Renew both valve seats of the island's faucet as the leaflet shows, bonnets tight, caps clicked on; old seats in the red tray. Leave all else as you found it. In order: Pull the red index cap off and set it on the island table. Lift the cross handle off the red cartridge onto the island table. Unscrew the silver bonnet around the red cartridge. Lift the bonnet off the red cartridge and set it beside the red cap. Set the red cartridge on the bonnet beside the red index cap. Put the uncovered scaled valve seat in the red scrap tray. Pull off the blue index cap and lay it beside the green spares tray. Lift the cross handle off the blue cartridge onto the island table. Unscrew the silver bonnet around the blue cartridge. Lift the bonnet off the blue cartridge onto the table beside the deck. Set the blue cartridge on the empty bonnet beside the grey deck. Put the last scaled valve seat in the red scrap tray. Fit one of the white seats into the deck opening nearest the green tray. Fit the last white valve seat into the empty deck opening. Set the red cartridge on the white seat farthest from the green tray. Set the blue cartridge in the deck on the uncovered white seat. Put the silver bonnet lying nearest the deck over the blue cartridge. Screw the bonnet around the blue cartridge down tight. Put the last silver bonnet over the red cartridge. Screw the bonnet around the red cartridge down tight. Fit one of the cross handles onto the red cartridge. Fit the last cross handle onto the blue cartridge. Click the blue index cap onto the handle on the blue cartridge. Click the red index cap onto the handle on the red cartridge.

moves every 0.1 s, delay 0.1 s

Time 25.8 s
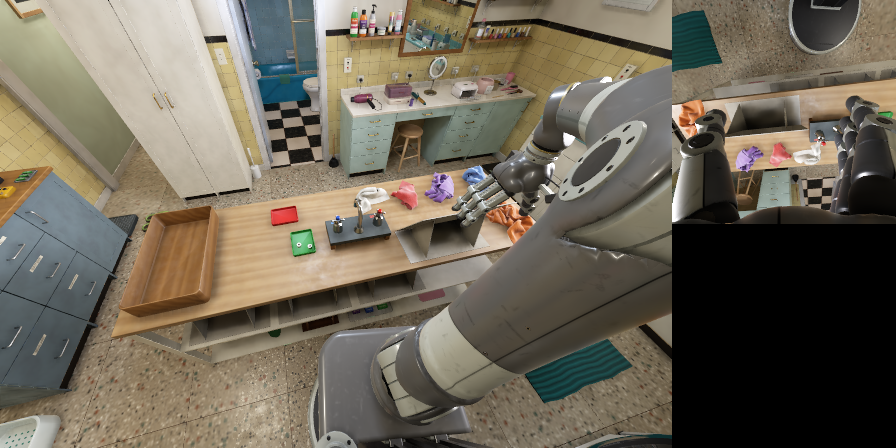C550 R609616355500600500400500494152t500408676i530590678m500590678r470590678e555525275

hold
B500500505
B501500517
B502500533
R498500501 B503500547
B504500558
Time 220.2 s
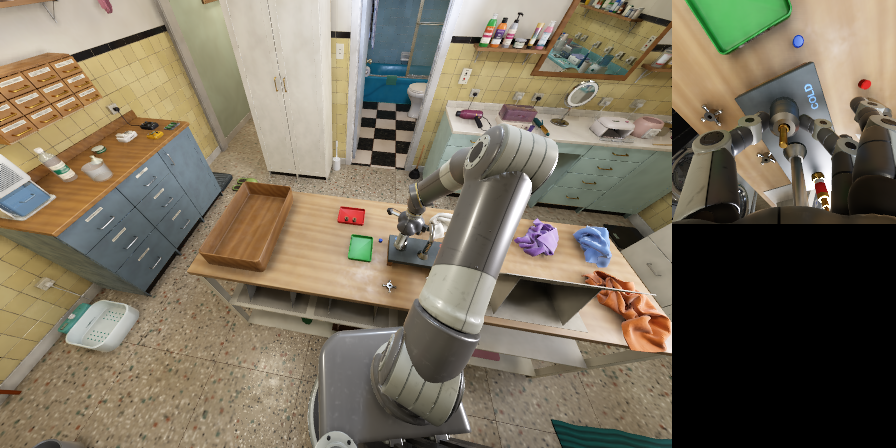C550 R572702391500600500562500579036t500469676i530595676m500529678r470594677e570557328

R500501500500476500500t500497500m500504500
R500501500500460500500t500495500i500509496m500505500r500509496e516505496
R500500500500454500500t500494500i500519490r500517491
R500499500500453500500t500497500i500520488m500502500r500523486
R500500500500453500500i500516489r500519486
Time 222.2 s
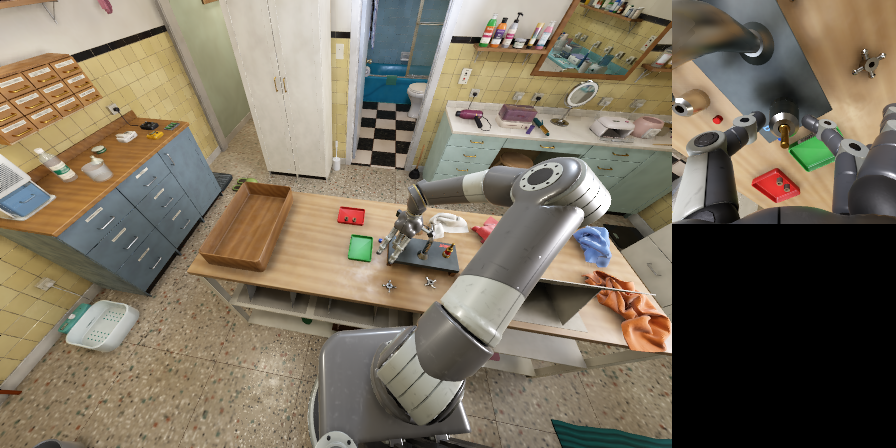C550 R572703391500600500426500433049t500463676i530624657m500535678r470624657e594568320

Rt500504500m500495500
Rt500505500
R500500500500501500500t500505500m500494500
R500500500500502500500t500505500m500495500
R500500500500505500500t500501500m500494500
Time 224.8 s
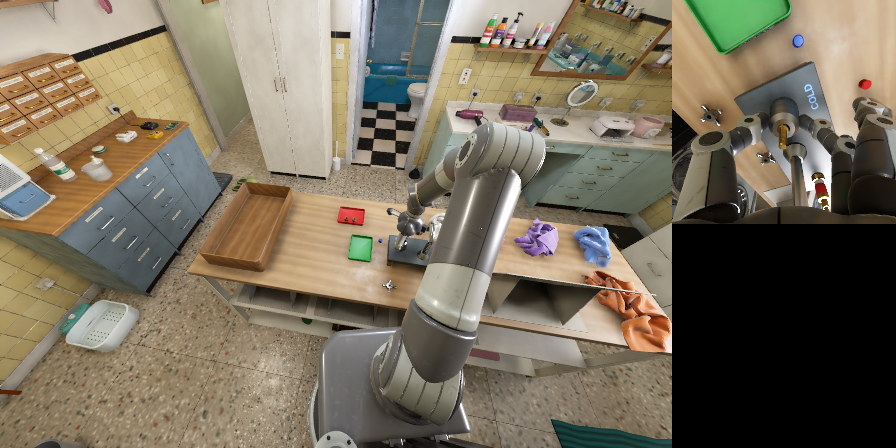C551 R572703391500600500562500578036t500469676i530598676m500528678r470595676e566556330

R500500500500497500500t500499500m500501500
R500500500500492500500t500497500m500502500
R500500500500476500500t500496500m500503500
R500500500500460500500t500495500i500505497m500505500r500505497
R500500500500454500500t500497500i500515491r500516492
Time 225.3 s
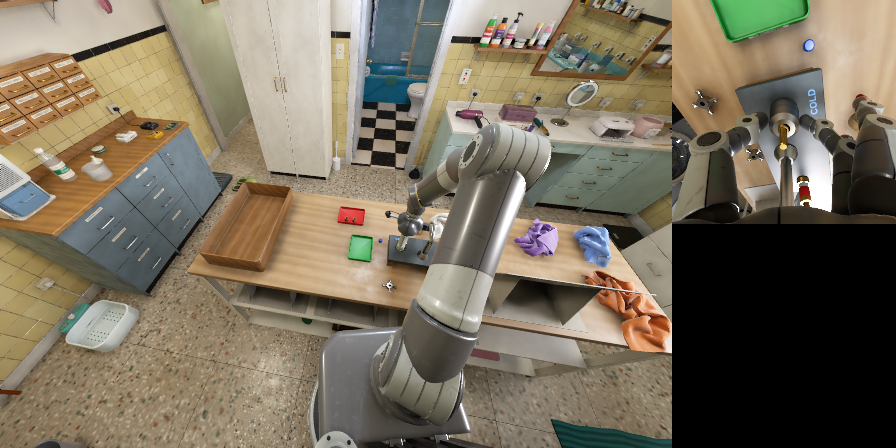C550 R572703391500600500539500592043t500466676i530598676m500532678r470595676e567557329

R500500500500453500500t500498500i500516490r500517491e519505494
R500500500500454500500i500516489m500501500r500519488
R500500500500454500500i500513490r500514490
R500500500500453500500i500510492r500511491
R500500500499453500500i500507494r500507494
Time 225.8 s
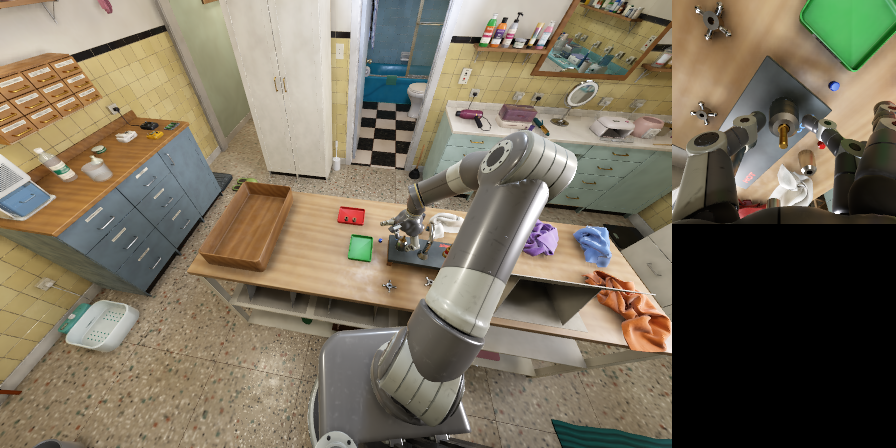C550 R572703391500600500451500587049t500463676i530619661m500535678r470620661e577559326

R500500500500454500500
R500500500500454500500
R500500500500453500500e516508495
R500500500500453500500
R501500500500454500500
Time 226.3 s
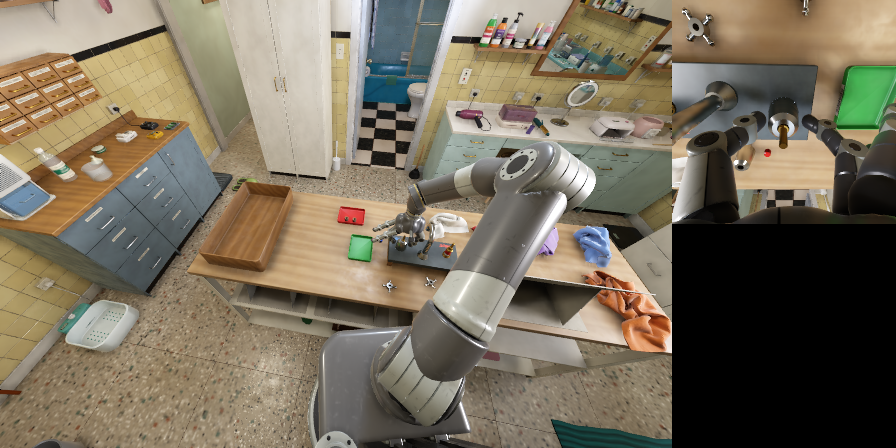C550 R572703391500600500401500513049t500463676i530624657m500535678r470624657e585562324

R500500500500454500500
R500500500500454500500
R500500500500457500500
R500500500500474500500
R500500500500492500500
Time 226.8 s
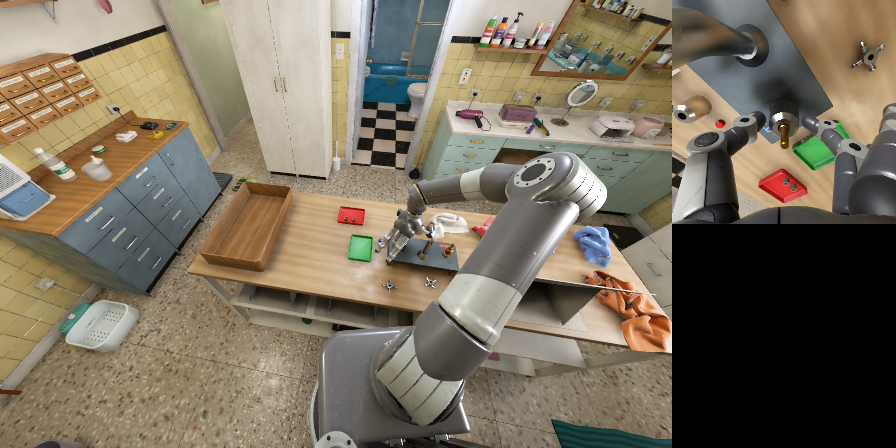C550 R572703391500600500424500435049t500463676i530624657m500535678r470624657e591566321

hold
hold
Rt500504500m500495500
Rt500505500m500494500
R500500500500501500500t500505500
R500500500500503500500t500505500m500494500
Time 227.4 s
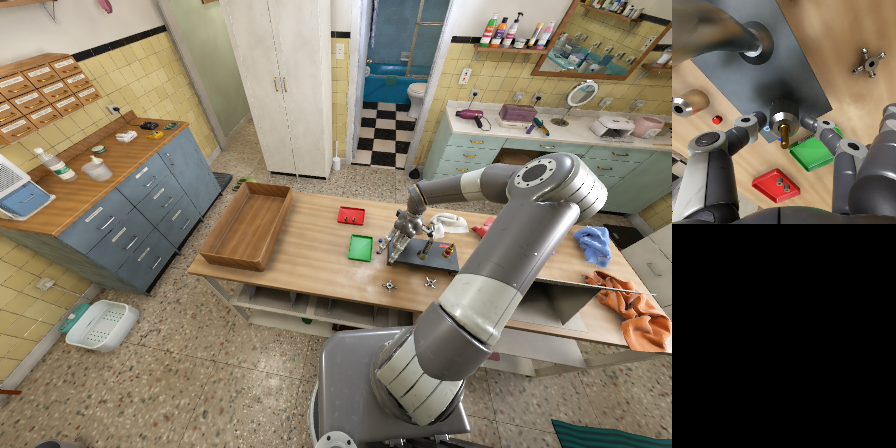C550 R572703391500600500426500433043t500465676i530624657m500532678r470624657e592566321

R500500500500505500500t500505500m500499500
R500500500500510500500t500504499i500499501m500492498r500499501
R500500500500526500500t500509497i500493506m500484495r500494505e487492505
R500500499500543500500t500513496m500477492r500493506
R499500500500550500500i500492506r500493506
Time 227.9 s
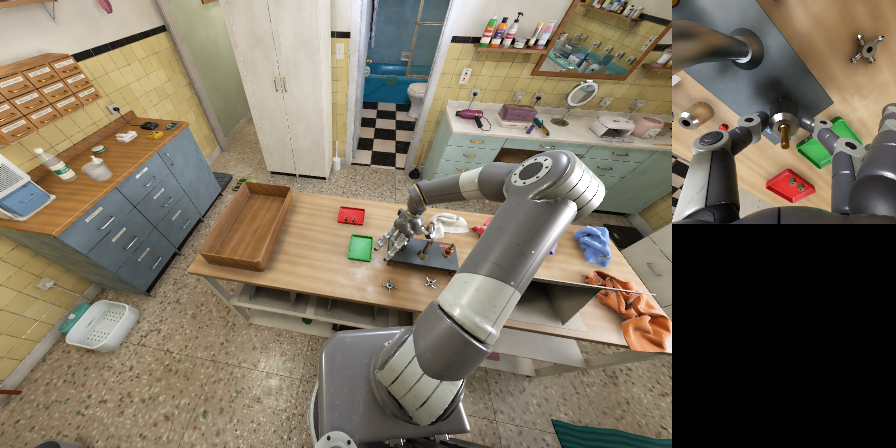C550 R572703391500600500413500452037t500469676i530623658m500529678r470623658e589564322

R500499500500552500500t500514496i500492506m500478493r500492506
R500499500500553500500i500492506r500492506
R500499500500553500500i500492505r500492506
R500500500500553500500i500492505r500492505
R500500500500553500500i500492505
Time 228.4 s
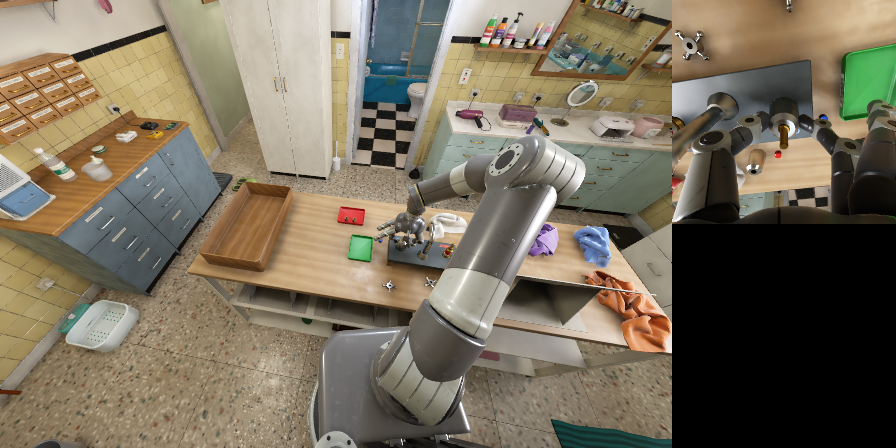C550 R572703391500600500412500548035t500470676i530611668m500528678r470612668e579560326

R500499500500553500500i500492505r500497502
R500499500500553500500i500492505r500495503
R500500500500552500500e484496505
R500500500500552500500r500498501
R500499500500553500500i500499500r500499500
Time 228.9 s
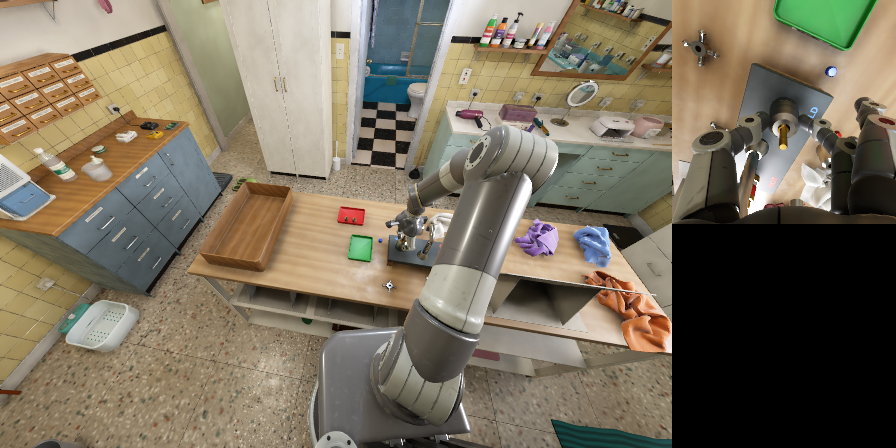C550 R572703391500600500497500600035t500470676i530599675m500528678r470603673e569557329

R500499500500551500500
R500500500500532500500r500498501
R500499500500511500500i500498501r500496502
hold
hold
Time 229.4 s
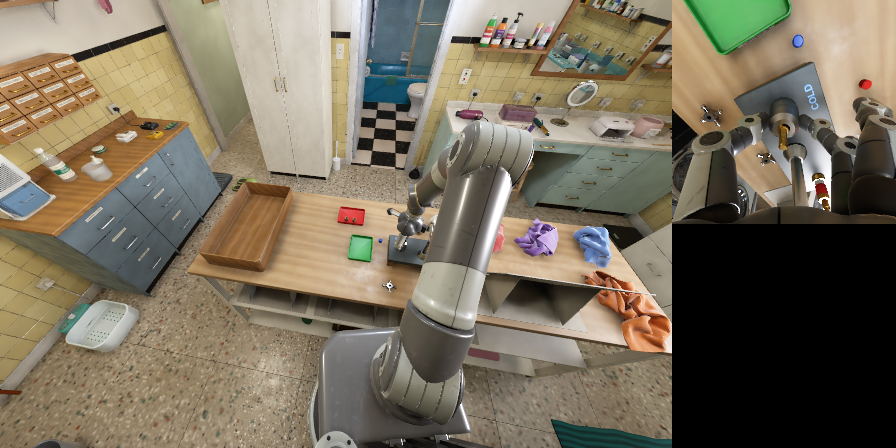C550 R572703391500600500563500578035t500470676i530598675m500528678r470601674e562556331

Rt500508498m500488497r500499500
R500500499500498500500t500501500i500501499m500499500r500502499
R500500499500496500500t500499500m500501500
R500500500500492500500t500497500m500502500
R500500500500477500500t500496500m500503500
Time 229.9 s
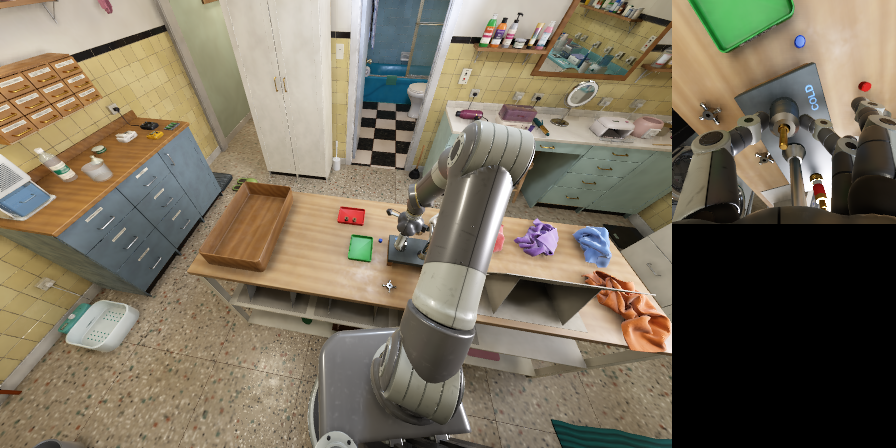C550 R572703391500600500559500581039t500468676i530596675m500530679r470600674e562556331

R500500500500461500500t500495500i500507497m500505500r500506497
R500500499500454500500t500495500i500515492r500515491
R500500500500453500500t500497500i500516490r500515490e520504494
R500500500500453500500t500499500i500516489r500516488
R500500500500453500500i500514489r500510492
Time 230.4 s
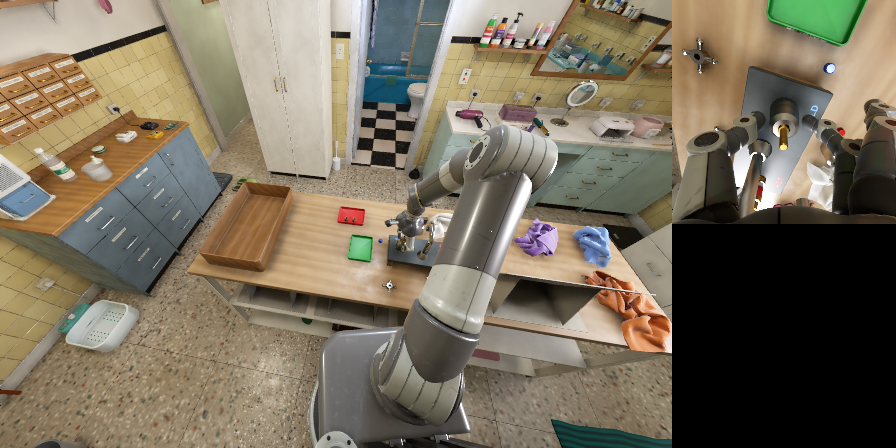C550 R572703391500600500485500599049t500463676i530611667m500535679r470614666e570557329

R500500500499454500500i500511492r500508493
R500500500500454500500
R500500500500454500500r500503497
R500500499500453500500i500501499
R500500500500453500500
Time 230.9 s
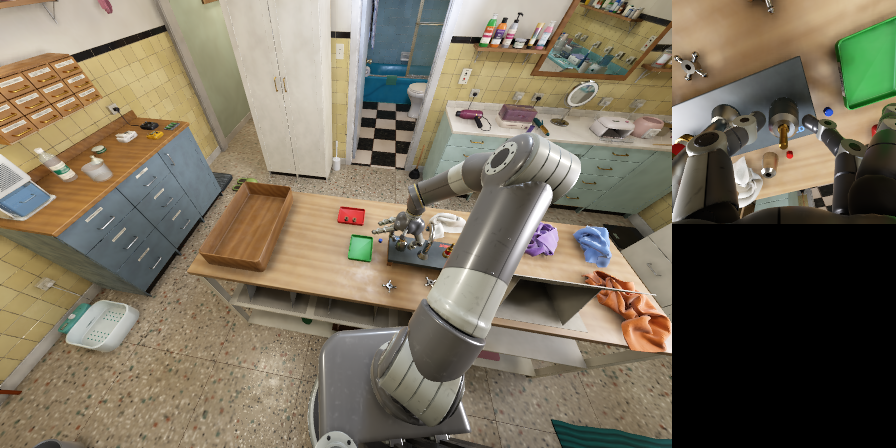C550 R572703391500600500413500548050t500463676i530624657m500536679r470624657e578560326

R500500500500454500500
R500500501500454500500
R500500500500454500500e516509495
R500500500500454500500
R500501499500457500500
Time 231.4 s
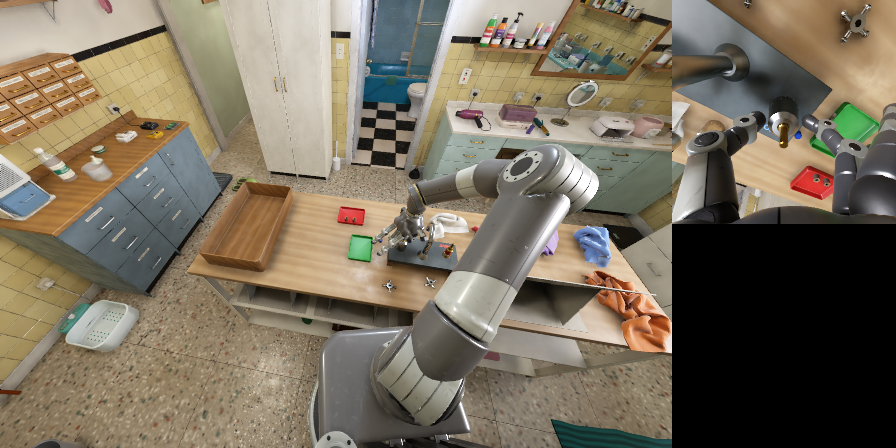C550 R572703391500600500408500460050t500463676i530625657m500536679r470624657e587563323

R500500500500473500500
hold
hold
hold
Rt500505500m500494500
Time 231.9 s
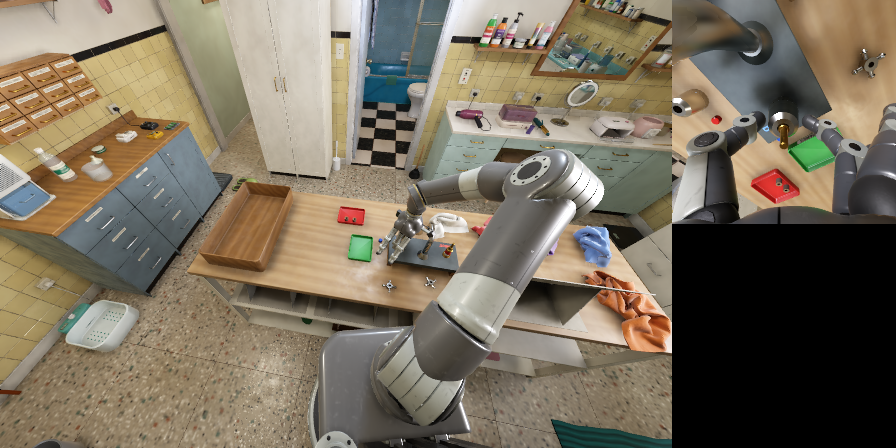C550 R572703391500600500426500433050t500463676i530625657m500536679r470624657e590565322

hold
R500500500500501500500t500505500m500494500
R500500500500503500500t500505500m500494500
R500500500500505500500t500501499m500498499
R500500500500510500500t500505498i500497502m500491497r500498502
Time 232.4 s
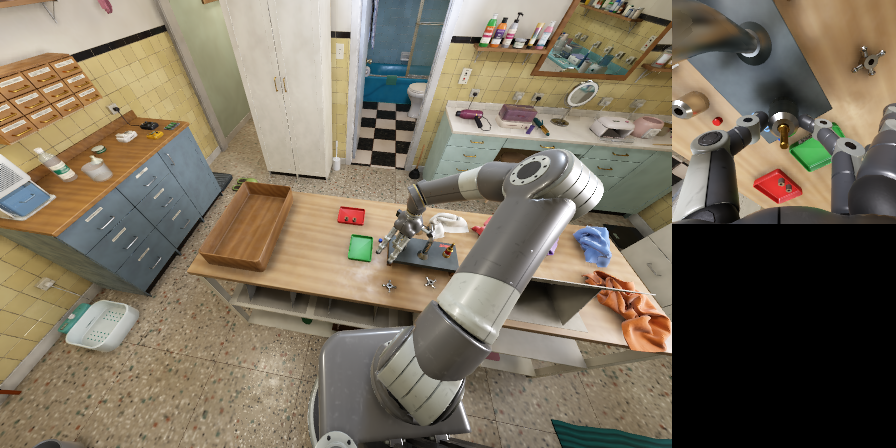C550 R572703391500600500424500435039t500467676i530625657m500529679r470624657e590565322

R500500500500526500500t500510497i500493506m500483494r500494505
R500500500500542500500t500514496i500493506m500479493r500493506
R500499500500550500500i500492506r500492506
R500499500500553500500t500514496i500492506r500492506
R500499500500553500500i500492506m500480493r500492506e487493504
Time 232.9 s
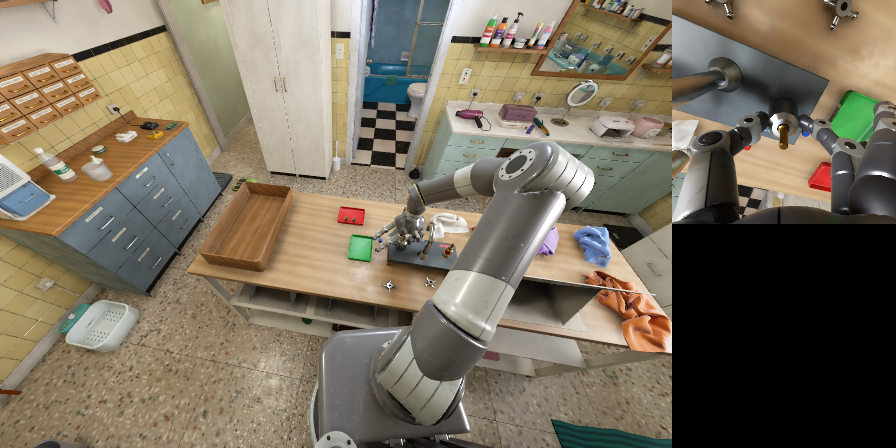C550 R572703391500600500400500499036t500468675i530616664m500528678r470617663e585562324

R500499499500553500500i500492505r500492505
R500500499500553500500i500492505r500492505
R500499499500553500500i500492505r500492505
R500499499500553500500i500492505r500492505
R500500499499553500500i500492504r500492504
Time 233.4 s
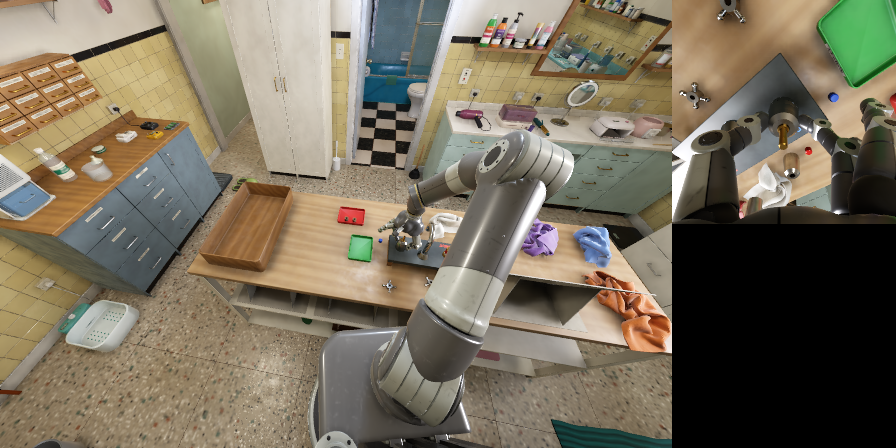C551 R572703391500600500448500585036t500469675i530604672m500528678r470605671e576559327

R500499499499553500500i500495502m500479493r500492504
R499499499500552500500e483496504
R499500499500552499500i500497501r500496502
R499499499500550500500
R499499499500532500500
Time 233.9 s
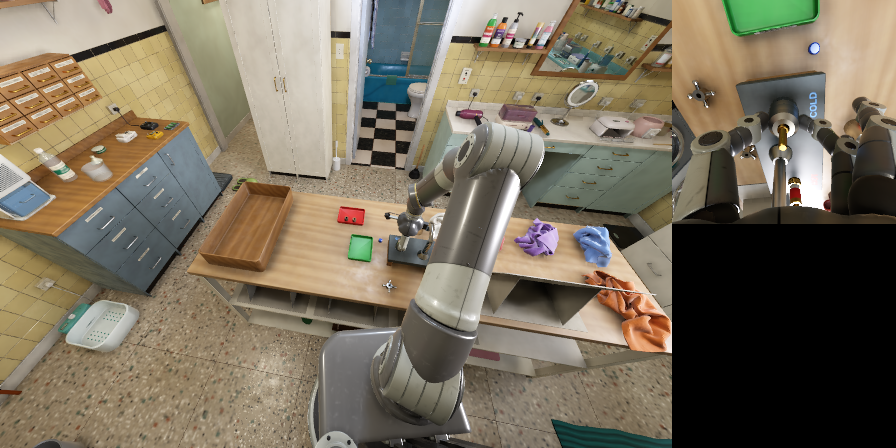C550 R572703391500600500546500589036t500469675i530597675m500528678r470596676e565556330

R499499499500511500500
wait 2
R499499500t500507498m500488497
Rt500501500m500499500
R499499500500497500500t500499500m500501500
R500500500500491500500t500497500m500502500
